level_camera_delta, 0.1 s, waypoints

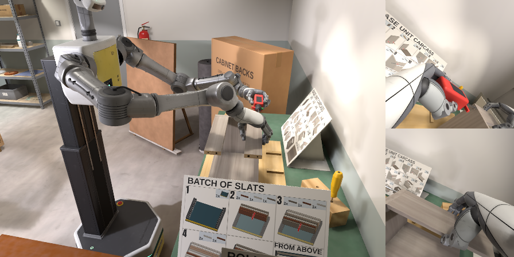R 214 504 905, 10 97 23, 97 -5 -22, 53, tips 13 17 134, 25 86 135, 7 87 135, -11 87 131. L 297 493 1224, -17 12 -98, -99 -1 17, 35, tips 15 -27 133, 25 -78 136, 6 -78 136, -11 -65 130. Base. Camera 1509, -1 45 89, 100 3 0

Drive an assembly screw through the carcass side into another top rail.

R501499505500499500485t505554477i498467491m499482495r499492499 L498499494500500499485t509451476i497534488m501520493r500500500 B500500500
